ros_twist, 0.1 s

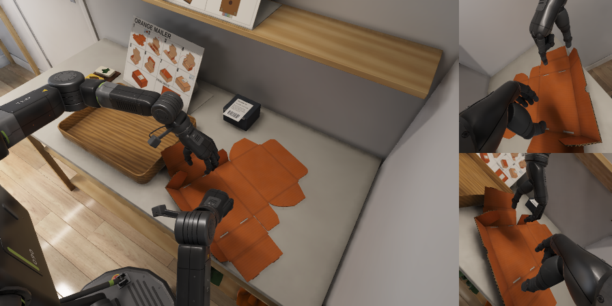R 461 -95 144, 11 6 -99, 81 57 12, 49, tips 15 3 126, 15 90 127, 6 44 73, -10 40 65, -21 39 58. L 516 66 146, -4 7 -100, -48 87 9, 46, tips 15 -17 124, 21 -78 125, 4 -78 125, -12 -79 122, -27 -81 109. Base. Camera 267 -421 894, 38 49 -78, 80 -60 1

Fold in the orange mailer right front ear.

right_twist: {linear: {x: -0.014, y: -0.117, z: -0.034}, angular: {x: 0.11, y: -0.13, z: -0.19}}
right_gripper: {position: 0.056}
right_thumb: {thumb_x: 0.001, thumb_y: 0.029, thumb_z: -0.001}
right_index: {index_x: 0.000, index_y: -0.031, index_z: 0.001}
right_middle: {middle_x: 0.000, middle_y: 0.000, middle_z: 0.000}
right_ring: {ring_x: 0.003, ring_y: -0.001, ring_z: -0.009}
right_little: {little_x: 0.000, little_y: 0.000, little_z: 0.000}
left_twist: {linear: {x: 0.004, y: -0.036, z: -0.227}, angular: {x: 0.00, y: 0.00, z: 0.00}}
left_gripper: {position: 0.046}
left_thumb: {thumb_x: 0.000, thumb_y: 0.000, thumb_z: 0.000}
left_index: {index_x: 0.000, index_y: 0.000, index_z: 0.000}
left_middle: {middle_x: 0.000, middle_y: 0.000, middle_z: 0.000}
left_ring: {ring_x: 0.000, ring_y: 0.000, ring_z: 0.000}
left_little: {little_x: 0.000, little_y: 0.000, little_z: 0.000}
cmd_vel: {linear: {x: 0.000, y: 0.000}, angular: {z: 0.00}}
